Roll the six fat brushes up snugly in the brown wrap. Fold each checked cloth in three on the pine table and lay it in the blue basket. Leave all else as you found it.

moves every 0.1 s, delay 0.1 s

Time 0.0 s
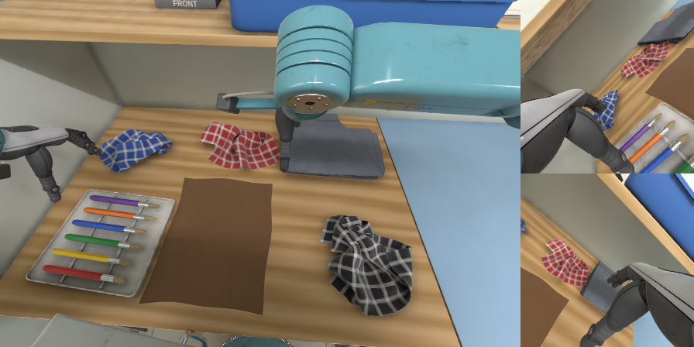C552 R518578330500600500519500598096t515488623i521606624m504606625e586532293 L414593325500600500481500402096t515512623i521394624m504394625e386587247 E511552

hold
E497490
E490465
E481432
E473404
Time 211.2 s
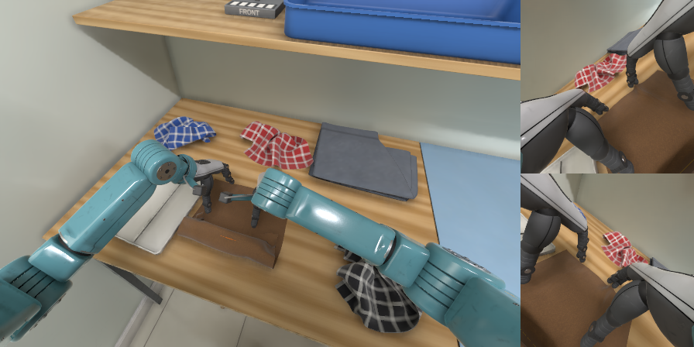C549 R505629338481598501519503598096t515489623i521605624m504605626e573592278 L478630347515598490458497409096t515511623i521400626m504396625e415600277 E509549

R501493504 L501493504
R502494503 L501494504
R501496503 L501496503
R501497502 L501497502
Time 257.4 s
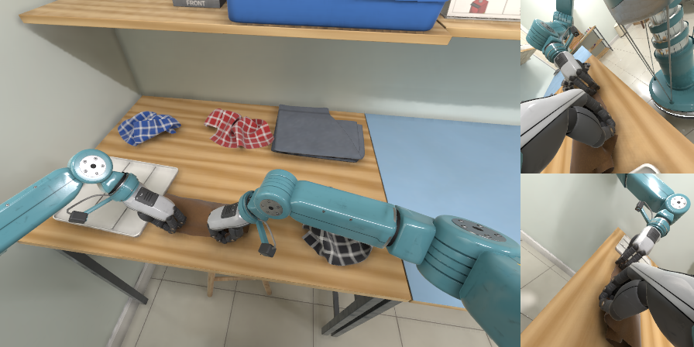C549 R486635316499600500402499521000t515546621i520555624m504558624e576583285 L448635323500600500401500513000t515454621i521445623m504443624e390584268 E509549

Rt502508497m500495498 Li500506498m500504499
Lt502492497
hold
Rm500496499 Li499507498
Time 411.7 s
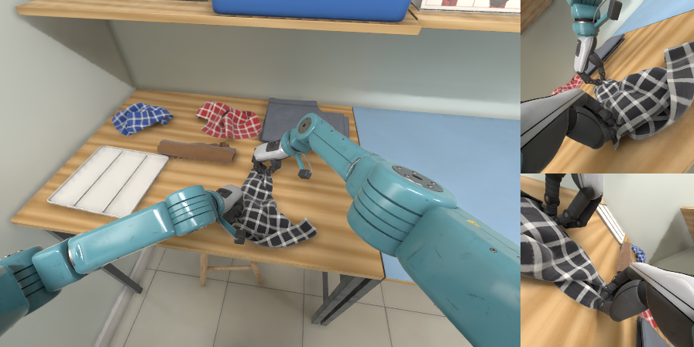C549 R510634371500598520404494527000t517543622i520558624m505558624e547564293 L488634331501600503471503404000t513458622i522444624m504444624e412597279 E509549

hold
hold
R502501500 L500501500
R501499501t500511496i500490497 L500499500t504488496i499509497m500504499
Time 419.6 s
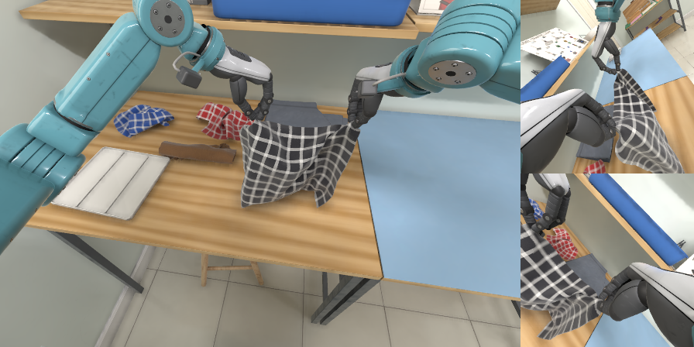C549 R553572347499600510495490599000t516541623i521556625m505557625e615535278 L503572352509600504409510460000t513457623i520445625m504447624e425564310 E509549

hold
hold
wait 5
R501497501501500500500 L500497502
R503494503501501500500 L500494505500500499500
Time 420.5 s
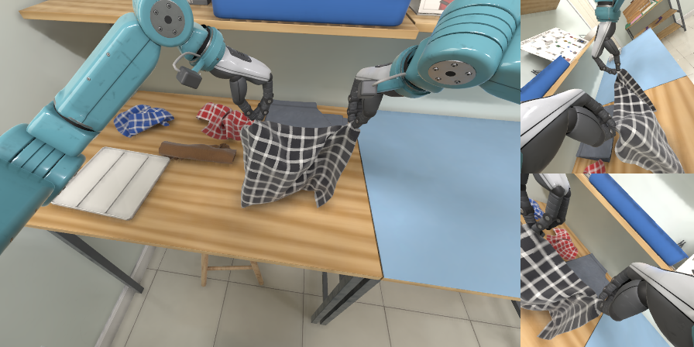C549 R553572348500600510495490599000t516541623i521556625m505557625e615535278 L503572352509600504409510460000t513457623i520445625m504447624e425564310 E509549

R505490506502501500500 L501490508501500499500
R506487508502501500500 L501487511501500498500
R507484510502501500500 L501484514501500498500
R508482512502501500500 L501482515501500498500
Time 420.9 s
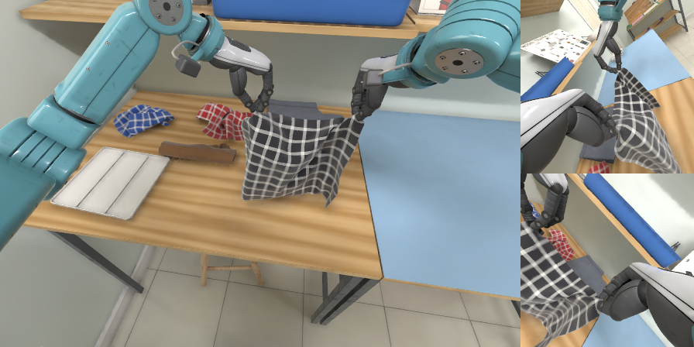C549 R555567350500599512496488599000t516541623i521556625m505557625e615533278 L503567356511599505409512460000t513457623i520445625m504447624e427560311 E509549

R508481512503501500500 L501481515501500498500
R509481512503501500500e499490499 L501481515501500497500
R509481512503502500500 L501481516502500497500
R508481511503502500500 L501482516
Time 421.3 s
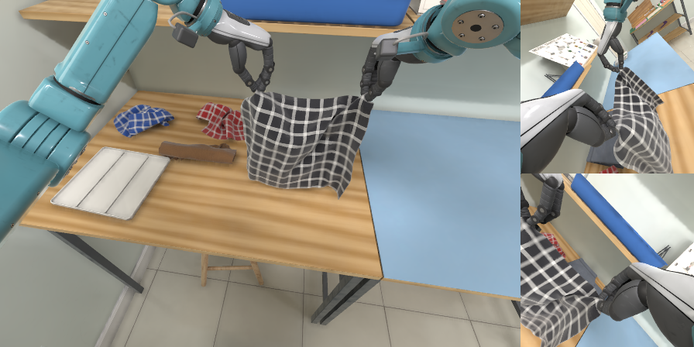C549 R559558356500599517498483599000t516541623i521556625m505557625e615529278 L504558364515599507410517460000t513457623i520445625m504447624e431555313 E509549

R507484510503501500500 L501483514501499498500
R507485509 L501485512501499498500
R505488507502501500500 L500489509501500498500
R503493505 L500492506
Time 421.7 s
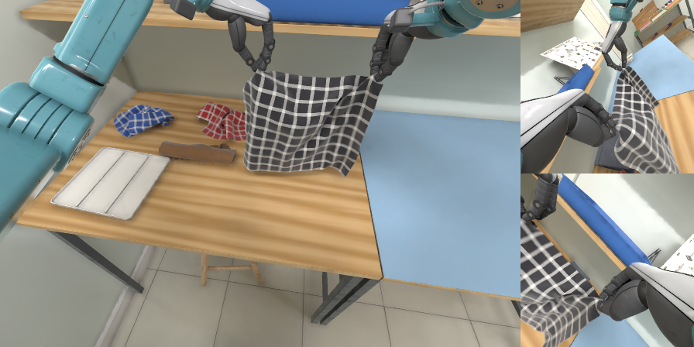C549 R562552360500598520500480598000t516541623i521556625m505557625e614527278 L504552369518598508411519460000t513457623i520445625m504447624e434550315 E509549

R502497503 L500496503
hold
hold
hold
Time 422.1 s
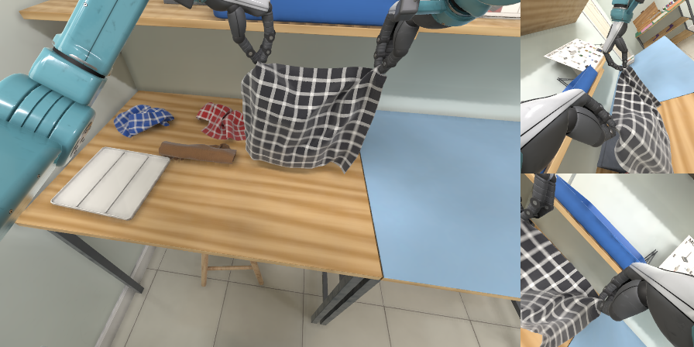C549 R562551361500598520500480598000t516541623i521556625m505557625e614527278 L504551370518598508411520460000t513457623i520445625m504447624e435549315 E509549

hold
hold
hold
hold
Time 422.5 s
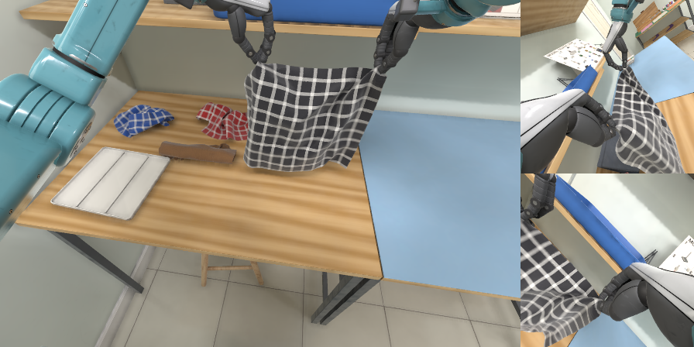C549 R562551361500598520500480598000t516541623i521556625m505557625e614527278 L504551370518598508411520460000t513457623i520445625m504447624e435549315 E509549

hold
hold
hold
hold
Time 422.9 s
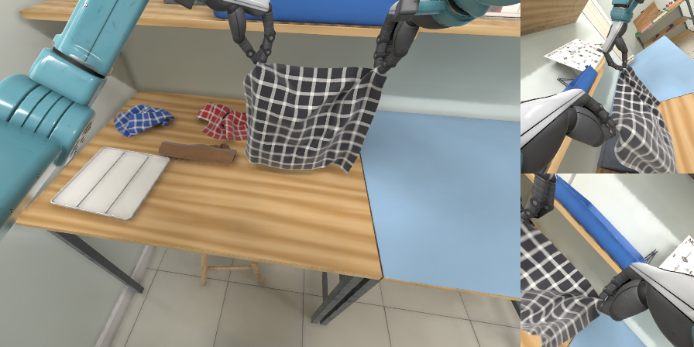C549 R562551361500598520500480598000t516541623i521556625m505557625e614527278 L504551370518598508411520460000t513457623i520445625m504447624e435549315 E509549

hold
hold
hold
hold
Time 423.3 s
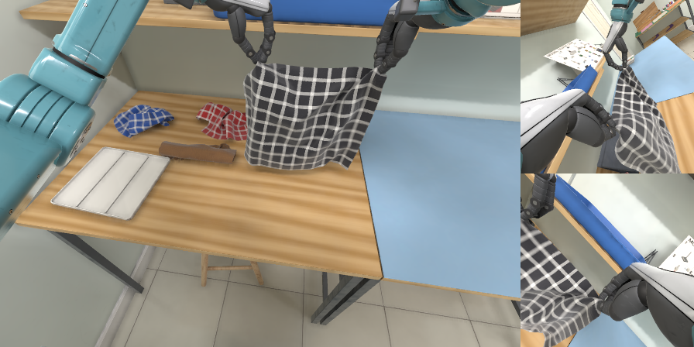C549 R562551361500598520500480598000t516541623i521556625m505557625e614527278 L504551370518598508411520460000t513457623i520445625m504447624e435549315 E509549

hold
hold
hold
hold
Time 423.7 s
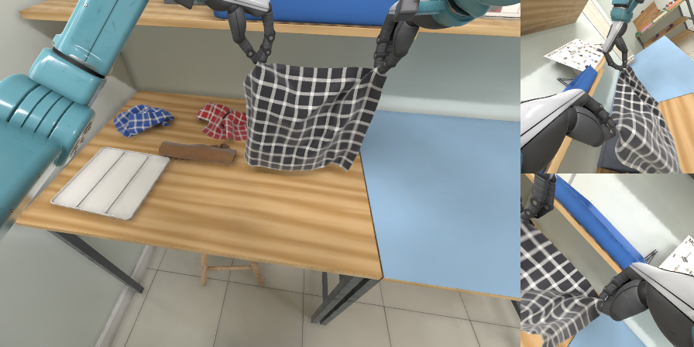C549 R562551361500598520500480598000t516541623i521556625m505557625e614527278 L504551370518598508411520460000t513457623i520445625m504447624e435549315 E509549

hold
hold
hold
hold
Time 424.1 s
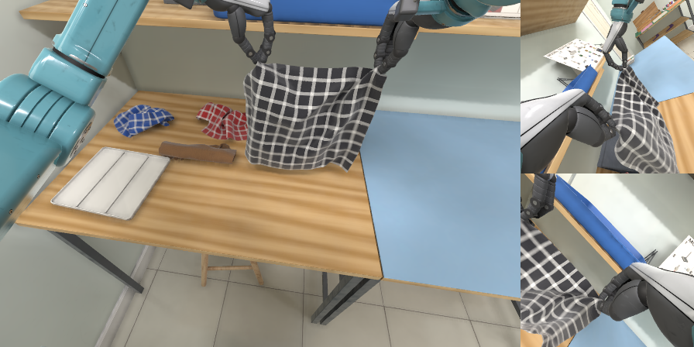C549 R562551361500598520500480598000t516541623i521556625m505557625e614527278 L504551370518598508411520460000t513457623i520445625m504447624e435549315 E509549

hold
hold
hold
hold
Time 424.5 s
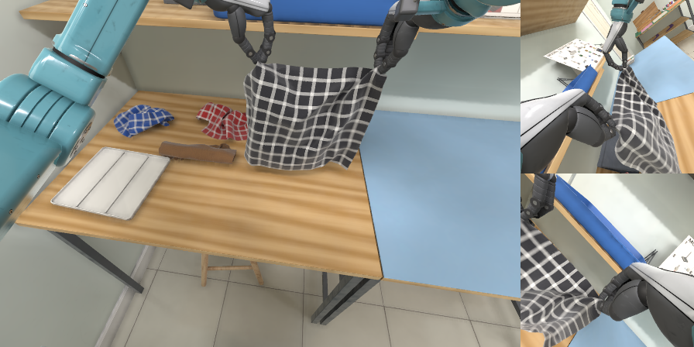C549 R562551361500598520500480598000t516541623i521556625m505557625e614527278 L504551370518598508411520460000t513457623i520445625m504447624e435549315 E509549

hold
hold
hold
hold
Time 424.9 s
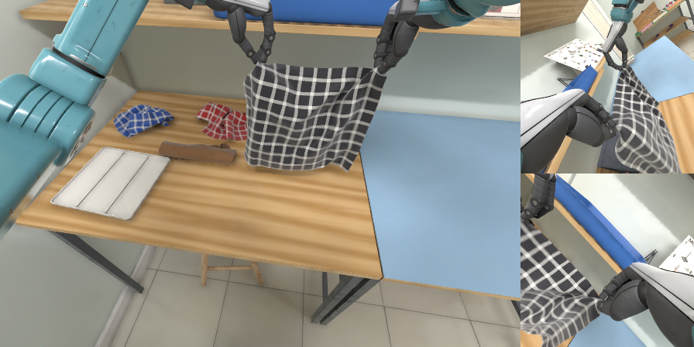C549 R562551361500598520500480598000t516541623i521556625m505557625e614527278 L504551370518598508411520460000t513457623i520445625m504447624e435549315 E509549

hold
hold
hold
hold
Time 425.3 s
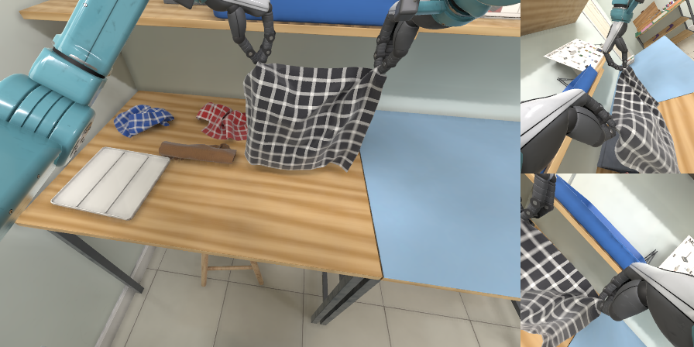C549 R562551361500598520500480598000t516541623i521556625m505557625e614527278 L504551370518598508411520460000t513457623i520445625m504447624e435549315 E509549

hold
hold
hold
hold
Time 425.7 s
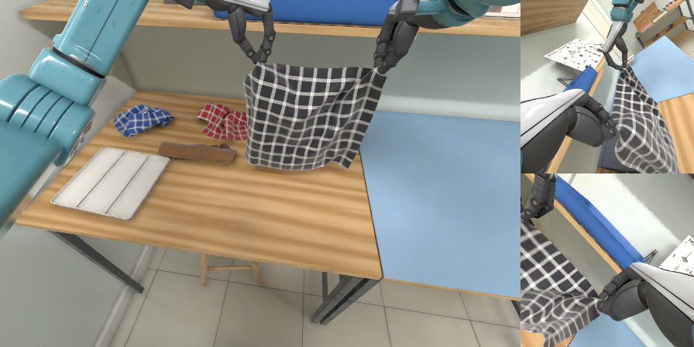C549 R562551361500598520500480598000t516541623i521556625m505557625e614527278 L504551370518598508411520460000t513457623i520445625m504447624e435549315 E509549

hold
hold
hold
hold
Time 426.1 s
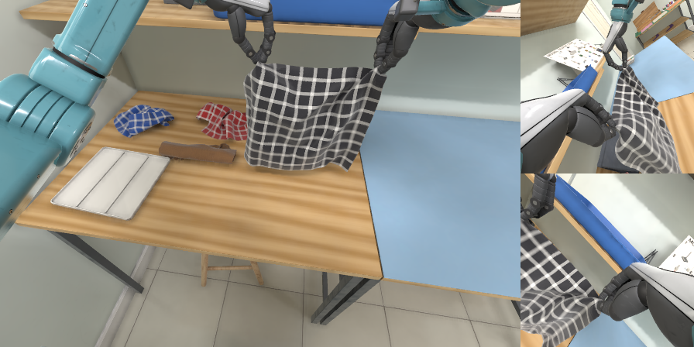C549 R562551361500598520500480598000t516541623i521556625m505557625e614527278 L504551370518598508411520460000t513457623i520445625m504447624e435549315 E509549

hold
R500502502 L500502502501500501500
R501504505501499499500 L501503504502501501500
R502508509502499498500 L502505507504501502500
R503510512503499498500 L502507509506502504500
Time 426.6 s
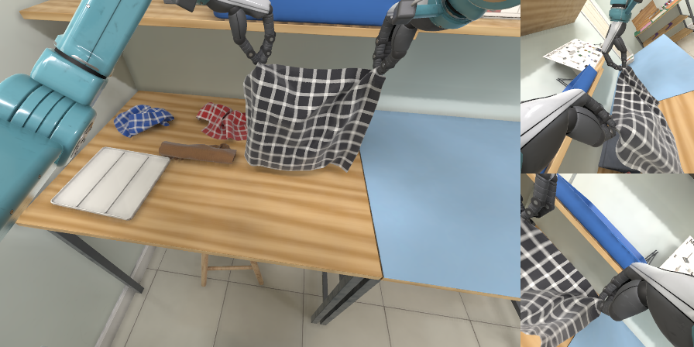C549 R563553363501598522499478598000t516541623i521556625m505557625e613528279 L504552372516598511410519461000t513457623i520445625m504447624e435549315 E509549

R503512514504498498500 L502509511507502505500
R503513516504498498500 L503510512507502505500
R503514514504498498500 L503511512508503505500
R502515510504498498500 L503511512508503505500
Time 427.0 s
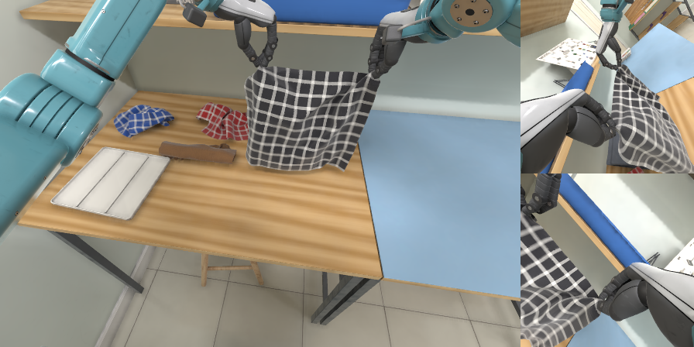C549 R564559370504596528495473596000t516541623i521556625m505557625e613532280 L505557378509597522407516467000t513457623i520445625m504447624e437549315 E509549

R501517503 L502512509507502505500
R500518496e505505496 L502513505506502504500
R499518490 L500516499
R498517487 L499518492501500501500
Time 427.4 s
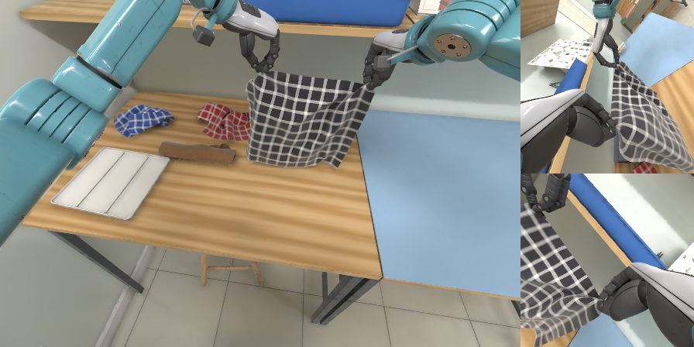C549 R564567368504596529494471596000t516541623i521556625m505557625e614535279 L506563379505596529406514470000t513457623i520445625m504447624e437552315 E509549

R498517485498500500500 L498520488
R498517485497500500500 L497520486499500500500
R498516485 L497518484498500500500
R498516484498500500500 L497517483497500501500
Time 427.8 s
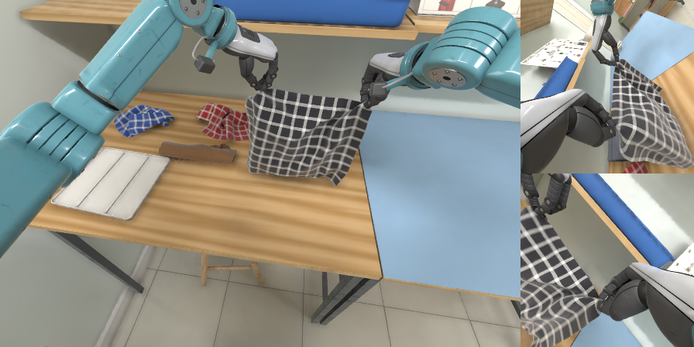C549 R563573362504596527494473596000t516541623i521556625m505557625e617539277 L505571374504596528406513470000t513457623i520445625m504447624e432559313 E509549

R498516484497500501500 L498517482497500501500
R497515484497500501500 L498518482497500500500e487511495
R497516484497500500500 L497518483497500500500
R497516484497500500500 L497517483497500500500
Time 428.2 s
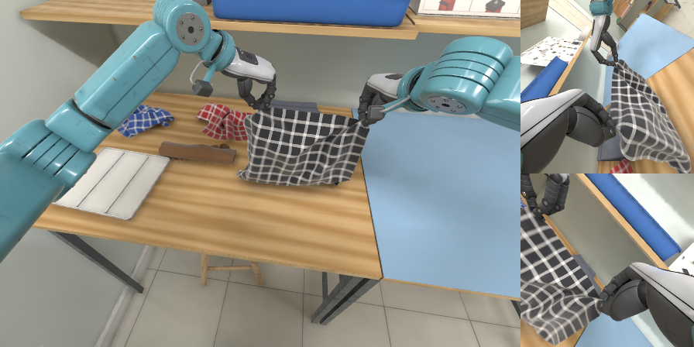C549 R562579355504597523495477597000t516541623i521556625m505557625e620541274 L504578366504597524406511469000t513457623i520445625m504447624e427564310 E509549

R498515484497500500500 L498517483497501500500
R498516484497500500500e504503495 L498517482498501501500
R498516485498500501500e504503495 L497517482497500501500
R497516484498500501500 L497517483497500500500
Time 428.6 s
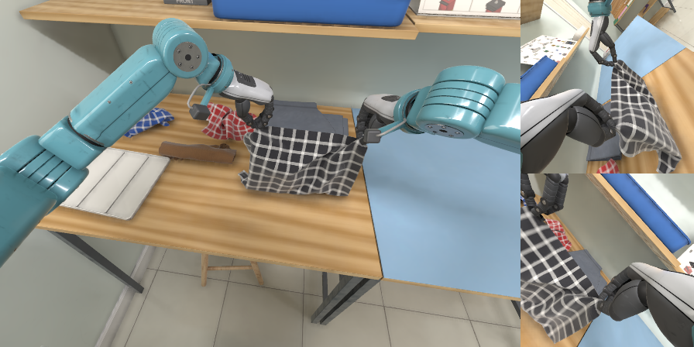C549 R561586349503598520495481598000t516541623i521556625m505557625e621543272 L502585358503598521405509469000t513457623i520445625m504447624e423569307 E509549

R498516484497500500500 L498518483497500500500
R498515485497500500500 L497517483497500500500
R498514486 L497516484
R498513487498500501500 L498514486498500501500
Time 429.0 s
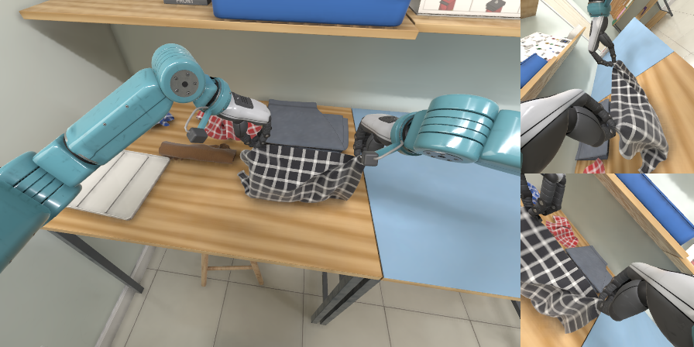C549 R560593342503599517495484599000t516541623i521556625m505557625e623546271 L501593351503599517405508469000t513457623i520445625m504447624e419574304 E509549

R498510490 L499511490498500501500
R499506494499500500500 L499507493
L499503497
R500501499
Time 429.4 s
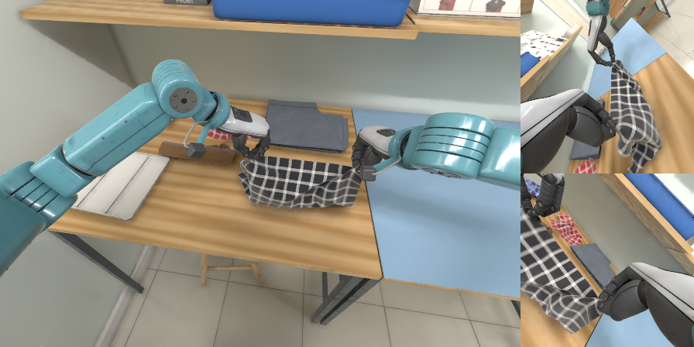C549 R560596339502599515495485599000t516541623i521556625m505557625e623548270 L501596348502599515405507469000t513457623i520445625m504447624e418575302 E509549

hold
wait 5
R500502498 L500502497499500500500
R499505495499500500500 L500505494
R499509490498500500500 L499509490498500500500
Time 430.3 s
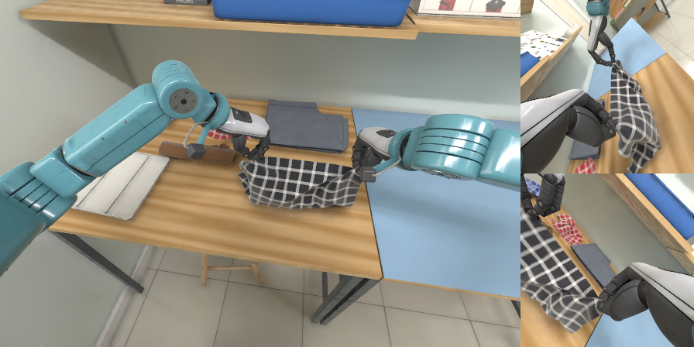C549 R559597338502599514495486599000t516541623i521556625m505557625e623548269 L501597346502599514405507469000t513457623i520445625m504447624e418576302 E509549

R498512487498500500500 L498512487498500500500
R497514484497500501500 L497514484498500501500
R497515482497500501500 L497516482497500501500
R497516482497500500500 L497516482497500500500
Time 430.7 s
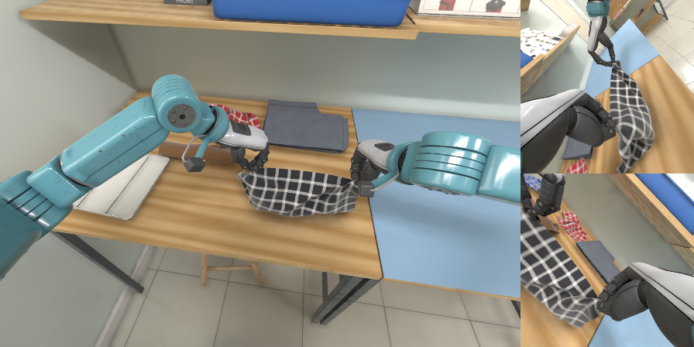C549 R559602332502599511495489599000t516541623i521556625m505557625e625551268 L500602341502599512405505468000t513457623i520445625m504447624e415579299 E509549

R498517481497500500500e502504496 L497517481497500500500
R497517481497500501500 L497517481496500501500
R497516482497500501500 L498516481496500501500
R497517482496500500500 L498516482497500500500
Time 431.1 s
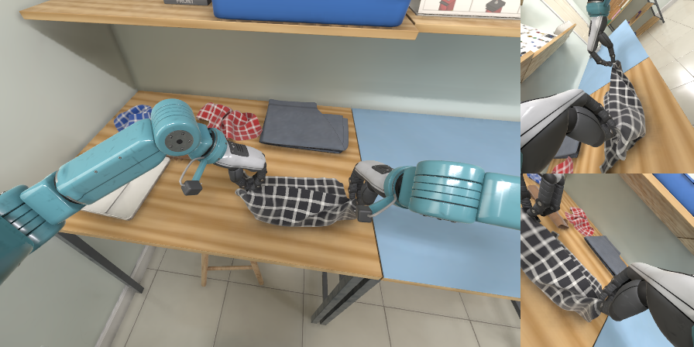C549 R557609324501600507495493600000t516541623i521556625m505557625e625554266 L499609333501600506405503468000t513457623i520445625m504447624e412582295 E509549

R497517481496500500500 L497517482497501500500
R497517481497500501500 L497517481497501501500
R498517482497500501500 L497517481497500501500
R498517482 L497517481497500500500
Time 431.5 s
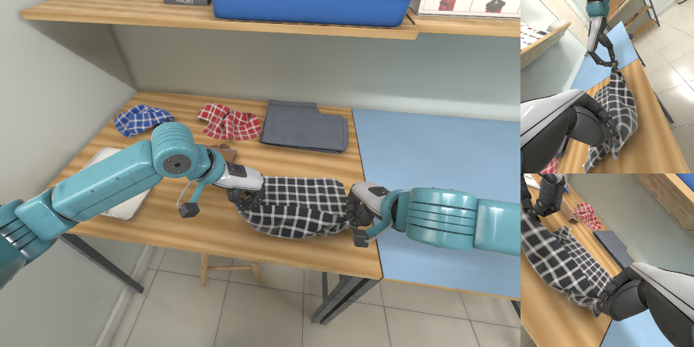C549 R556617315500600501495499600000t516541623i521556625m505557625e626558264 L497617323500600502405501469000t513457623i520445625m504447624e409585290 E509549

R497517482498500500500 L497517482498500500500
R497518482 L498518483
R497519482e500509496 L498518483
R497518482 L497518482
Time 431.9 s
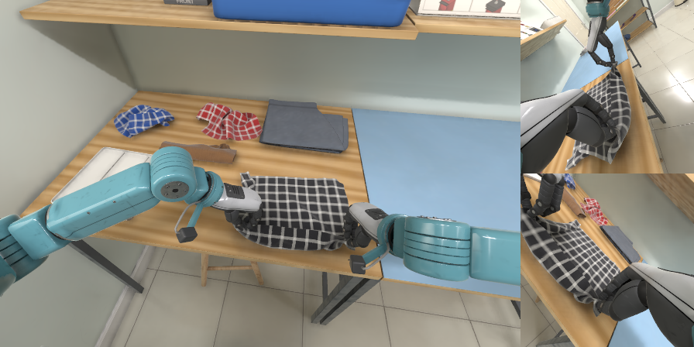C549 R555625307500600500495500600000t516541623i521556625m505557625e626562262 L496625316500600500405500468000t513457623i520445625m504447624e407589285 E509549

R497517483 L497518482
R498517484 L498517484
R498515486 L498515487
R499511490 L498511490
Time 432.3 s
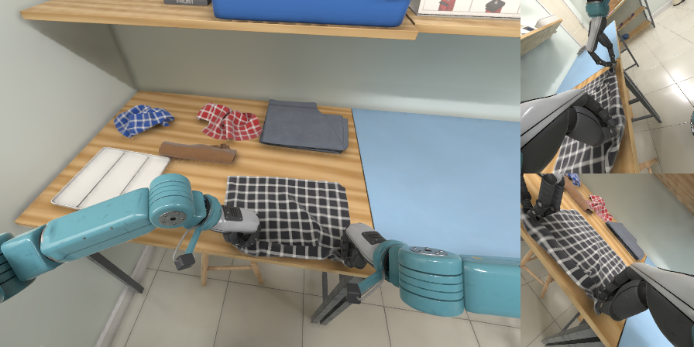C549 R554632300500600500495500600000t516541623i521556625m505557625e625567260 L495632309500600500405500468000t513457623i520445625m504447624e404591279 E509549

R499507493t500505498 L499507493
L500503497
R500501499
hold
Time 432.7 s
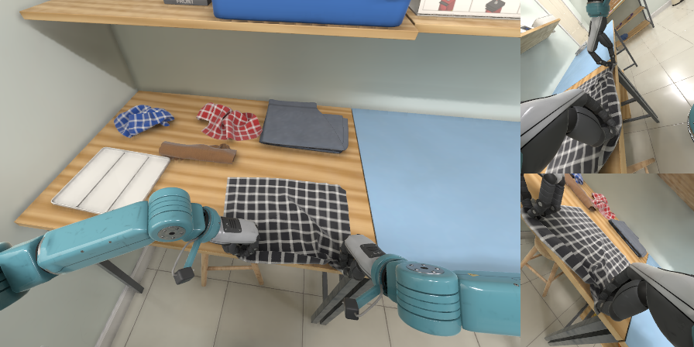C549 R554634298500600500495500600000t516541623i521556625m505557625e625568259 L495634307500600500405500468000t513457623i520445625m504447624e404592278 E509549

L500500500
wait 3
Lt504488495i500509496m500502498
Lt503500499i500500499m500495500
Lt502514501i501490500m500487501
Lt502519502i500487501m500485502
Lt501519502i500487501m500486501
